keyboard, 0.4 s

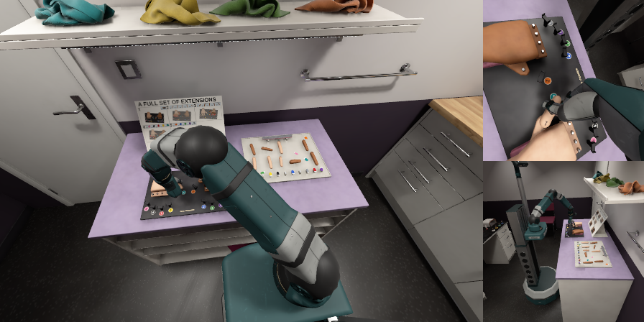R -303 721 420, -34 80 50, 45 60 -66, 0, tips 51 42 119, 21 50 122, 5 41 64. Base. Head -9 52. Camera 781, 0 78 62, 100 0 0

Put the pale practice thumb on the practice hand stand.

> a4 f6 w3 q1
